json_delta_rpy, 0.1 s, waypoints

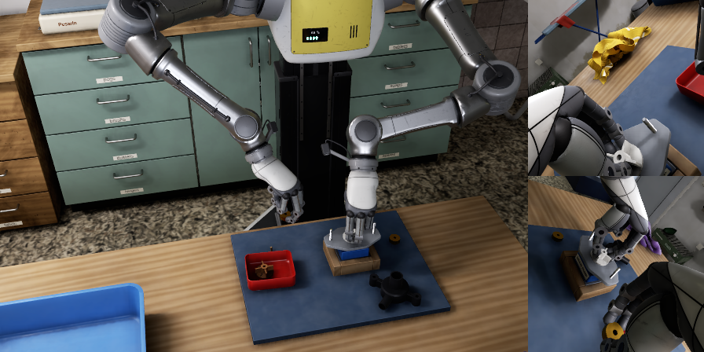R 534 -193 124, 0 0 -100, 78 63 0, 16, tips 16 34 133, 26 64 135, 6 68 135, -11 47 60. L 609 -49 105, -1 0 -100, -98 22 1, 15, tips 16 -33 133, 25 -64 134, 6 -65 134, -11 -47 60. Base. Camera 1642 -366 1061, -80 9 -59, 13 99 -3

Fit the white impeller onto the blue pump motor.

{"right": {"position": {"x": -0.2, "y": 0.2, "z": 0.3}, "rotation": {"roll": -0.1, "pitch": 0.1, "yaw": -0.2}, "grip": 0.01, "thumb": {"thumb_x": 1.0, "thumb_y": 26.0, "thumb_z": -10.0}, "index": {"index_x": -2.6, "index_y": -11.5, "index_z": -4.9}, "middle": {"middle_x": -0.3, "middle_y": -15.9, "middle_z": -7.1}, "ring": {"ring_x": 0.0, "ring_y": 0.1, "ring_z": 0.0}}, "left": {"position": {"x": -0.1, "y": 0.7, "z": 1.7}, "rotation": {"roll": 0.3, "pitch": -0.2, "yaw": 0.1}, "grip": 0.01, "thumb": {"thumb_x": 3.0, "thumb_y": -28.4, "thumb_z": -10.7}, "index": {"index_x": -1.7, "index_y": 13.5, "index_z": -4.6}, "middle": {"middle_x": -0.5, "middle_y": 11.3, "middle_z": -4.8}, "ring": {"ring_x": 0.0, "ring_y": -0.1, "ring_z": 0.0}}, "base": {"forward": 0.5, "left": 0.2, "turn_left": 0.0}}
